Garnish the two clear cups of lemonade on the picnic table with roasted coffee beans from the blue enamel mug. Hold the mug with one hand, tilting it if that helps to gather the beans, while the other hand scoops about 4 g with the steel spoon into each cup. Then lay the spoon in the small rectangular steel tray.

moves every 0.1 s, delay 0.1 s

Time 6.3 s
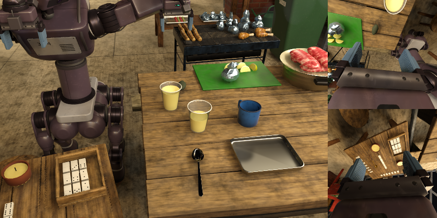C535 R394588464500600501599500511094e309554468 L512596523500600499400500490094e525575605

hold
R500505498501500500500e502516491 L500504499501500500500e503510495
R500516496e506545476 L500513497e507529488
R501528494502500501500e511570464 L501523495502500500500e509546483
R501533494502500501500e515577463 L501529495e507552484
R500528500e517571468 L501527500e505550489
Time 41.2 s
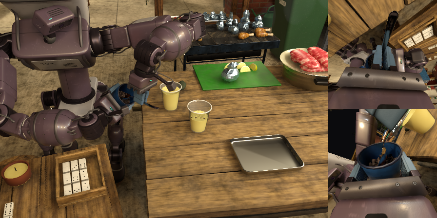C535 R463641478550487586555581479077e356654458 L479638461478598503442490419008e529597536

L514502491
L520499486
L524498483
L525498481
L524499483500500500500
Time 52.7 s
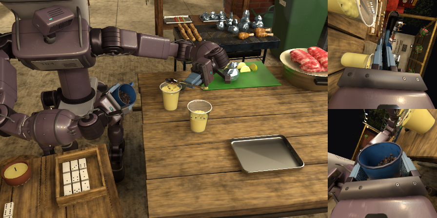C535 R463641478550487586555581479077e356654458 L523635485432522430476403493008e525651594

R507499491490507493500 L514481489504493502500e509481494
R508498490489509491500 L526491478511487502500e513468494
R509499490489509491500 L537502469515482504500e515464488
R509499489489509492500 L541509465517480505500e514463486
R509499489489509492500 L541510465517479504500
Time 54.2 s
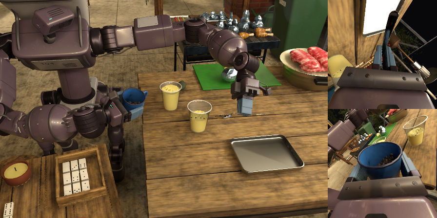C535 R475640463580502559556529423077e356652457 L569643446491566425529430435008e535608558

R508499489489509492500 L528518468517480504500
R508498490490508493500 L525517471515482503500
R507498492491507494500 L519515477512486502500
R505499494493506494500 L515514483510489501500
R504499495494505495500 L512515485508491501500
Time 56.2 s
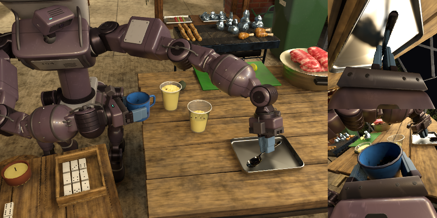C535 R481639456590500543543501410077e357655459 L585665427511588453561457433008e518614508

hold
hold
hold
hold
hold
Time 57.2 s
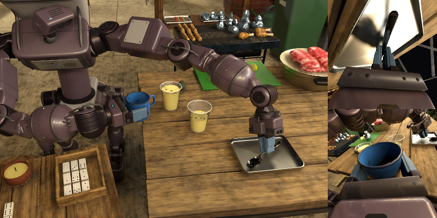C535 R481639456590500543543501410077e357655459 L585665427511588453561457433008e518614508

hold
hold
hold
hold
hold
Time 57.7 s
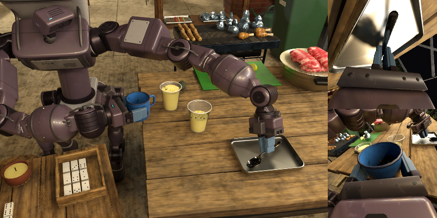C535 R481639456590500543543501410077e357655459 L585665427511588453561457433008e518614508

hold
hold
hold
hold
hold
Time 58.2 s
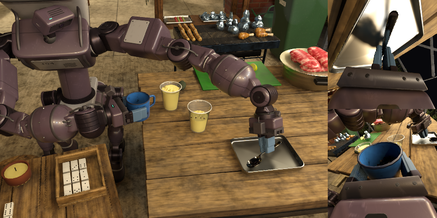C535 R481639456590500543543501410077e357655459 L585665427511588453561457433008e518614508

hold
hold
hold
L500500500500500500514
hold
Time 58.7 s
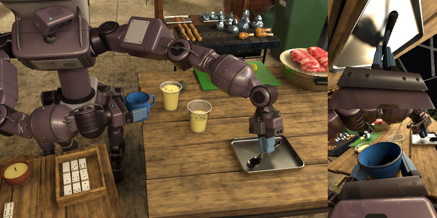C535 R481639456590500543543501410077e357655459 L585665427511588453561457433008e518614508

hold
hold
hold
hold
L500497500
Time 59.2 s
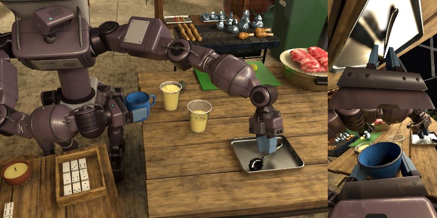C535 R481639456590500543543501410077e357655459 L585665427511588453561457433022e518614508

L500483502
L498467505500501500518
L493460509500505499500
L487464510500511497500
L479473510501519495500
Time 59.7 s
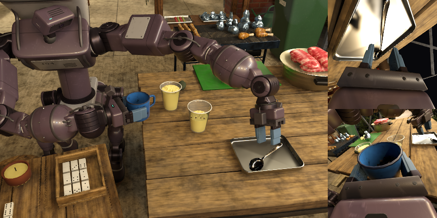C535 R480639457590500543543500410077e357654459 L584655429510588453559456432040e521606514

L472478511501525494500
L468481512501529493500
L467483512501531492500
L466485512501532492500
L465486512502532493500
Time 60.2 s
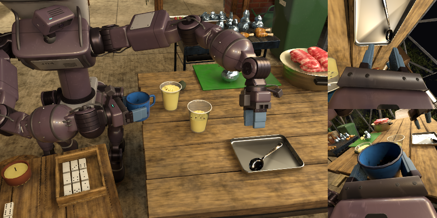C535 R481639457590500543543501410077e357655459 L571644434500588452521453414040e528599531

L466486513502532493500
L465487512501532493500
L466489513501532493500
L467489513502532492500
L466489513502532492500
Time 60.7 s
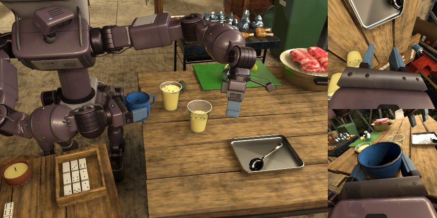C535 R481639456590500543543501410077e357655459 L554637440487590458467456416040e531600541

L466490513501531493500
L467490514501531493500
L467491513502531493500
L467491513502531492500
L467492513502532492500
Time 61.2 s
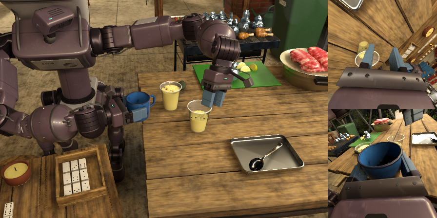C535 R481639456590500543543501410077e357655459 L537632447480593470423466446040e533602545

L468492514502532493500
L468493513502531493500
L468494513501531493500
L468494513501531492500
L468494513502531492500
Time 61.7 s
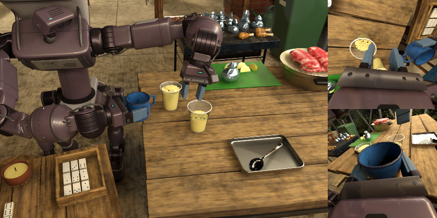C535 R481639456590500543543501410077e357655459 L521629453480597484402479494040e533602545

L468495513502531492500
L469496513502531493500
L469497513501531493500
L469497513502531493500
L469498512502531493500
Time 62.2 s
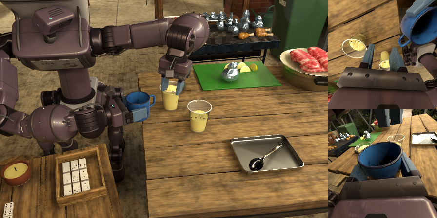C535 R481639456590500543543501410077e357655459 L505626460488599495411492546040e532600543

L469499512502531492500
L471500511501529493500
L481499508501519495500
hold
L500500500500501500500
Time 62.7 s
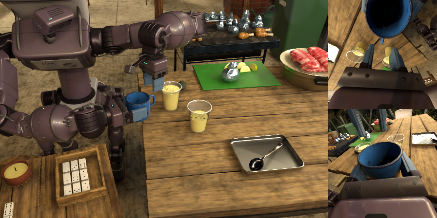C535 R481639456590500543543501410077e357655459 L491626465500600500443500582040e530597540

L501501500500500501500
L500500500
hold
hold
hold
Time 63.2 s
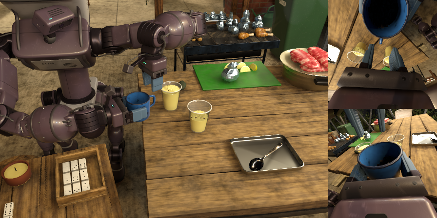C535 R481639456590500543543501410077e357655459 L491626465500600501444499583040e530597540

hold
hold
hold
hold
hold
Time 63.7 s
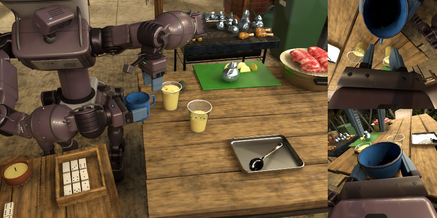C535 R481639456590500543543501410077e357655459 L491626465500600501444499583040e530597540

hold
hold
hold
hold
hold
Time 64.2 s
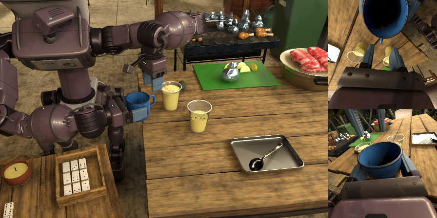C535 R481639456590500543543501410077e357655459 L491626465500600501444499583040e530597540

hold
hold
hold
hold
hold
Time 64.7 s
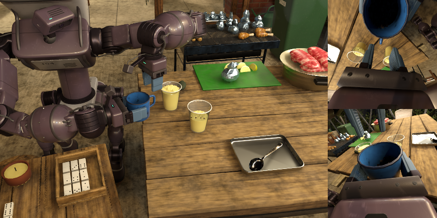C535 R481639456590500543543501410077e357655459 L491626465500600501444499583040e530597540

hold
hold
hold
hold
hold
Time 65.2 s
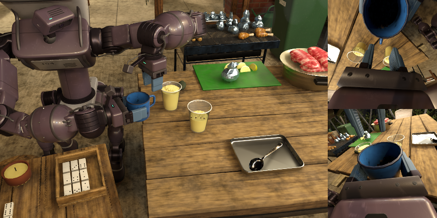C535 R481639456590500543543501410077e357655459 L491626465500600501444499583040e530597540

hold
hold
hold
hold
hold
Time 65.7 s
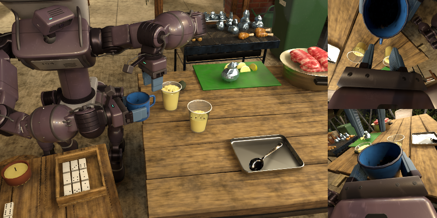C535 R481639456590500543543501410077e357655459 L491626465500600501444499583040e530597540

hold
hold
hold
hold
hold
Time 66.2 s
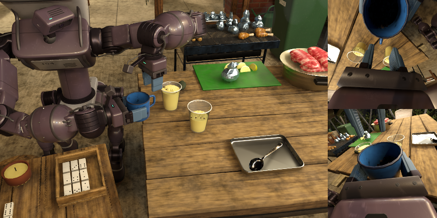C535 R481639456590500543543501410077e357655459 L491626465500600501444499583040e530597540

hold
hold
L500512500
L500524500500500500496
L500529500
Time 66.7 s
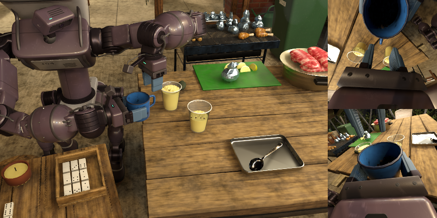C535 R481639456590500543543501410077e357654459 L490627465500600500444499583040e531598540

L500526500
L500522501
L500519501
L500512500
hold
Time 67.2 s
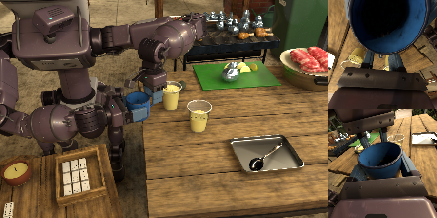C535 R481639456590500543543501410077e357655459 L491639466500600501444499583036e531600541

hold
L500500500500500500464
hold
hold
hold
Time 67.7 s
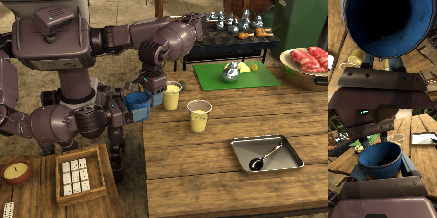C535 R481639456590500543543501410077e357655459 L490641465500600501444499583036e531600541

hold
hold
R500500498500501500500
hold
hold
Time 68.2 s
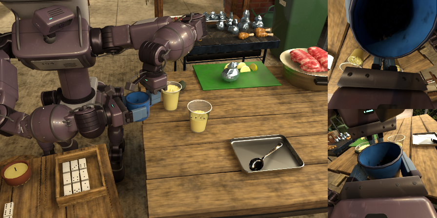C535 R480639457590499544544500410077e357655459 L491641465499600501443499582007e531600541

hold
hold
hold
hold
hold
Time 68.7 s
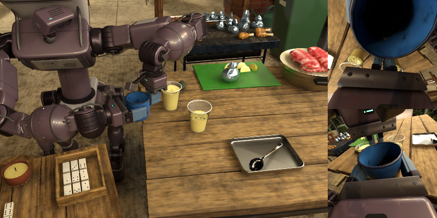C535 R480639457590499544544500410077e357655459 L491641465500600501443499582008e531600541

hold
hold
hold
hold
R501500498501501500517
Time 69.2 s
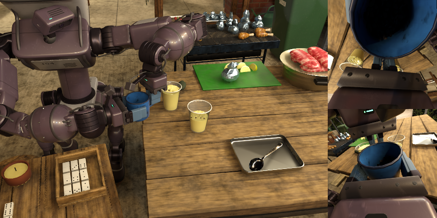C535 R480639457590499544544500410077e357655459 L491641465499600501443499582008e531600541

hold
hold
hold
hold
hold
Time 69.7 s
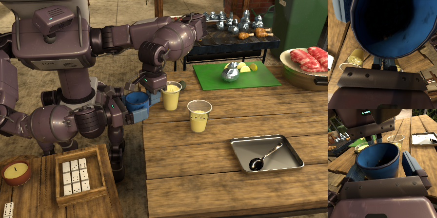C535 R480639456590499543543500410094e357655459 L491641465500600501444499583007e531600541

L500499500
R491500496
R479500491
R469500485
R468500485
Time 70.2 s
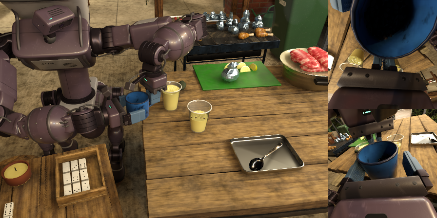C535 R477639455590499543543500410094e353655458 L491641466500600501444499583007e531600541

R468501485 L514495492500495500500
R468500485 L532488482500488500500
R477500489 L546485476500483500500
R490500495 L549485477500482500500
L550487481499481500500
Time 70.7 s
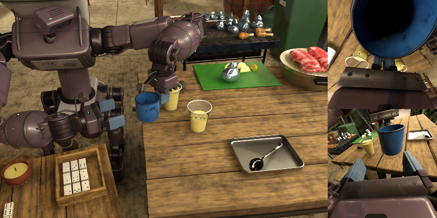C535 R462639448591499542542500409094e340658455 L501637460500600501433499574007e531599540

L549490486499481500500
L549495493500480499500
L548497497500480499500
R500500500 L547500502500480499500
L546502506499480500500
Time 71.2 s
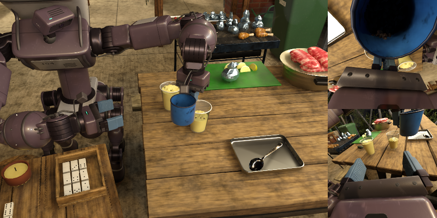C535 R461639447590499543543500410094e340658455 L526633454500600501412499548007e530598539

L545505511500480500500
L544506514500480500500
L543509518500480499500
L542511522500480499500
L540514527500480499500e504510520
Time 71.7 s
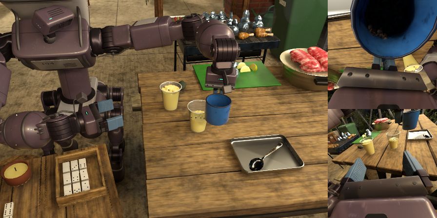C535 R461639447590499543543500410094e340658455 L548636459499600501401499515007e532602543

L538516530500480500500
L535519536500481500500
L532521539499482500500
L529524541500483499500
L526525540500485499500
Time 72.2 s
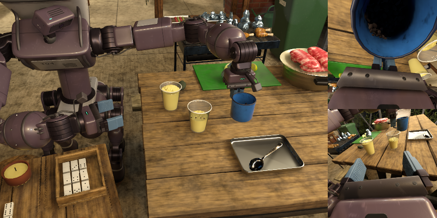C535 R461639447590499543543500410094e340658455 L567645476499600501402500482007e535608555

L518526530500489500500
L509528517
L503525505500498500500
L501521501
L500512500
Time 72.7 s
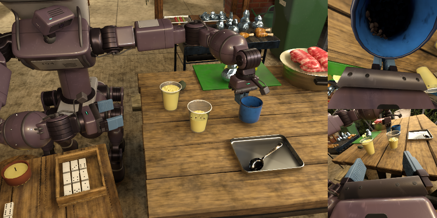C535 R461639447590499543543500410094e340658455 L574658488499600501406500466007e536615565

hold
hold
L500499500
L500500500
hold
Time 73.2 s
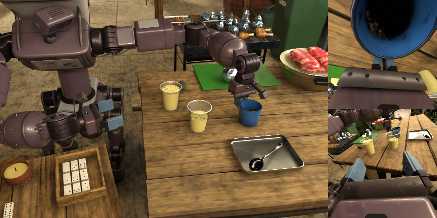C535 R461639447590499543543500410094e340658455 L575661488499600501406500466007e536615565

hold
hold
hold
hold
hold
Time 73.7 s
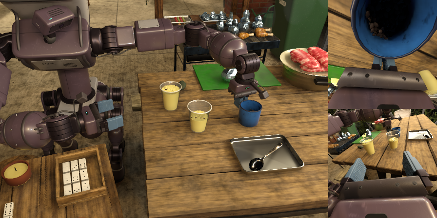C535 R461639447590499543543500410094e340658455 L575662488499600501406500466007e536615565

hold
L500500500500500500537
hold
hold
hold
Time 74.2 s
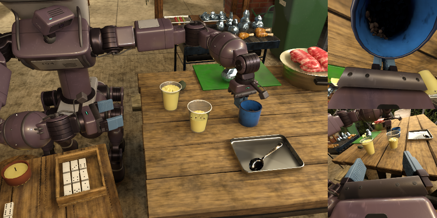C535 R461639447590499543543500410094e340658455 L575662488499600501406500466011e536615565

hold
hold
L500495500e499495501
L500479500
L500461500
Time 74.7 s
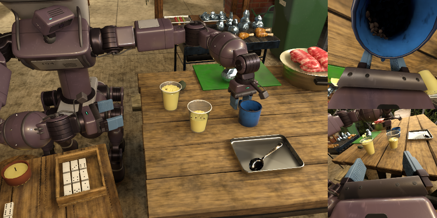C535 R461639447590499543543500410094e340658455 L575661488499600501406500466044e536615565

L500449500
L500446500
L500444499
L500448499
L500467500
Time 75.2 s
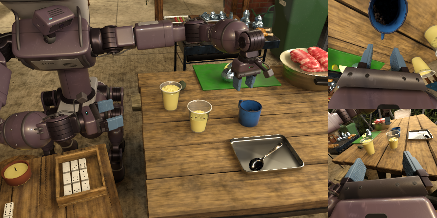C535 R461639447590499543543500410094e340658455 L575637488499600501406500466044e535611562

L500488500500500500500
hold
R500500500
hold
hold
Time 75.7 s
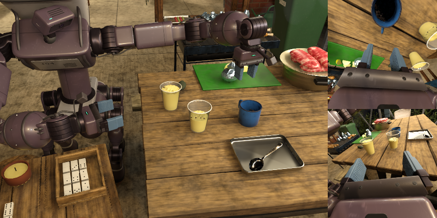C535 R461639447590499543543501410094e340658455 L575629488499600501406500466044e535610560

hold
hold
hold
hold
hold
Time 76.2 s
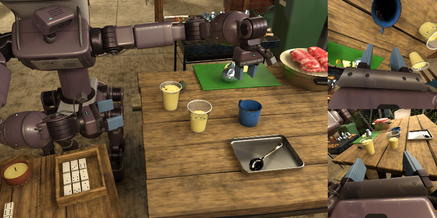C535 R461639447590499543543500410094e340658455 L575629488499600501406500466044e535610560

hold
hold
hold
hold
hold
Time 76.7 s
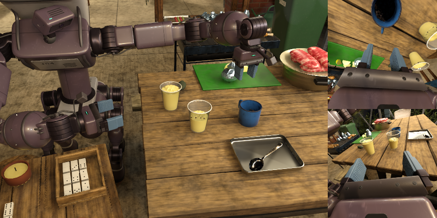C535 R461639447590499543543500410094e340658455 L575629488499600501406500466044e535610560

hold
hold
hold
hold
hold
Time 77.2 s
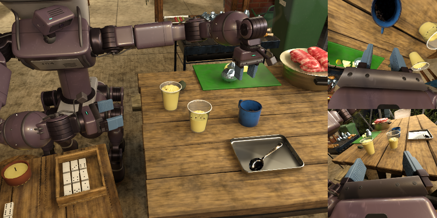C535 R461639447590499543543500410094e340658455 L575629488499600501406500466044e535610560

hold
hold
hold
hold
hold
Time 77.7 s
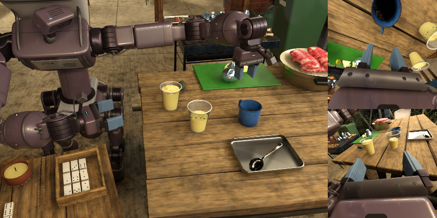C535 R461639447590499543543500410094e340658455 L575629488499600501406500466044e535610560

hold
hold
hold
hold
hold
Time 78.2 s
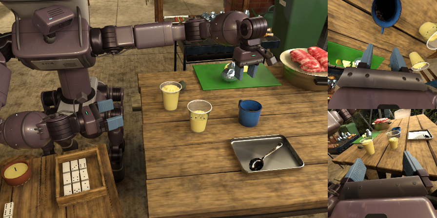C535 R461639447590499543543500410094e340658455 L575629488499600501406500466044e535610560

hold
hold
hold
hold
hold
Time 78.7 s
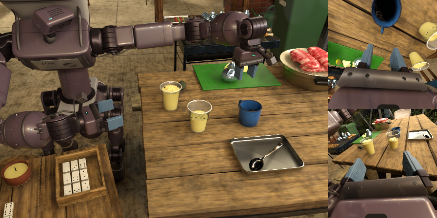C535 R461639447590499543543500410094e340658455 L575629488499600501406500466044e535610560

hold
hold
hold
hold
hold
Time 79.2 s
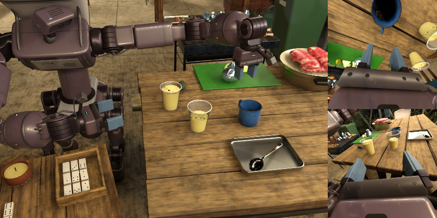C535 R461639447590499543543500410094e340658455 L575629488499600501406500466044e535610560

hold
hold
hold
hold
hold
